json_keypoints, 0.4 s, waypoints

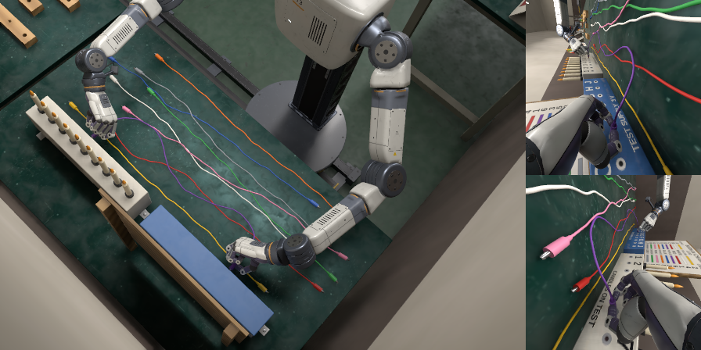R 710 -284 46, 72 5 -69, -7 100 0, 1, tips 18 35 106, 20 57 108, 7 45 62, -10 43 56, -22 42 51. L 710 284 47, 73 -4 -68, 7 100 0, 1, tips 18 -35 106, 18 -57 108, 7 -45 62, -10 -43 56, -22 -42 51. Base. Camera 933 434 1490, -31 -18 -93, -68 73 9
{"right": {"points": [623.6, -290.6, 129.2, 710.6, -295.0, 46.0, 709.1, -274.0, 46.1], "thumb": [17.7, 34.9, 106.3], "index": [19.5, 57.3, 108.1], "middle": [6.5, 44.8, 62.3], "ring": [-10.4, 42.7, 55.7], "little": [-21.9, 41.7, 50.7]}, "left": {"points": [622.3, 289.5, 128.5, 710.9, 294.6, 47.0, 709.5, 273.6, 46.9], "thumb": [17.6, -35.2, 106.0], "index": [18.4, -57.4, 107.8], "middle": [6.5, -44.9, 62.4], "ring": [-10.4, -42.9, 55.8], "little": [-21.9, -41.8, 51.0]}, "base": [0.0, 0.0, 0.000]}

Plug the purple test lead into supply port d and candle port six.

{"right": {"points": [628.7, -289.5, 128.8, 716.1, -294.7, 46.1, 714.9, -274.7, 46.0], "thumb": [19.1, 42.2, 102.3], "index": [20.3, 49.4, 104.1], "middle": [6.5, 44.6, 63.0], "ring": [-10.6, 43.0, 55.6], "little": [-21.5, 41.7, 50.6]}, "left": {"points": [628.5, 288.6, 129.1, 716.4, 293.9, 47.0, 715.3, 273.8, 46.9], "thumb": [18.6, -43.3, 101.9], "index": [19.4, -50.3, 103.9], "middle": [6.6, -44.6, 63.1], "ring": [-10.7, -43.2, 55.6], "little": [-21.5, -41.7, 51.0]}, "base": [0.0, 0.1, 0.000]}
